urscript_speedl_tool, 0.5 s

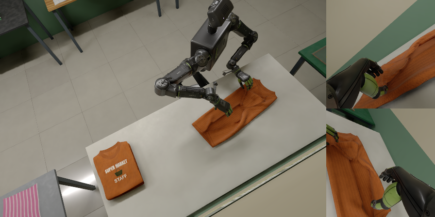R 258 1281 613, -2 100 0, 95 2 -31, 70, tips 15 4 125, 21 90 125, 4 89 126, -12 90 121, -28 91 108. L 496 1434 871, 34 79 -52, -46 62 64, 37, tips 15 -20 124, 21 -73 125, 4 -73 125, -12 -72 121, -27 -75 109. Base. Camera 1479, -10 89 45, 99 12 0

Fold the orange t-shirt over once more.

speedl(in_tool([0.000, 0.000, 0.000, 0.00, 0.00, 0.00]), a=5) # right
rq_move(69) # right
set_thumb([0.000, 0.000, 0.000]) # right
set_index([0.000, 0.000, 0.000]) # right
set_middle([0.000, 0.000, 0.000]) # right
set_ring([0.000, 0.000, 0.000]) # right
set_little([0.000, 0.000, 0.000]) # right
speedl(in_tool([-0.003, 0.008, -0.024, -0.03, -0.01, -0.02]), a=5) # left
rq_move(160) # left
set_thumb([0.000, 0.000, 0.000]) # left
set_index([0.000, 0.000, 0.000]) # left
set_middle([0.000, 0.000, 0.000]) # left
set_ring([0.000, 0.000, 0.000]) # left
set_little([0.000, 0.000, 0.000]) # left
set_base([0.000, 0.000, 0.000])
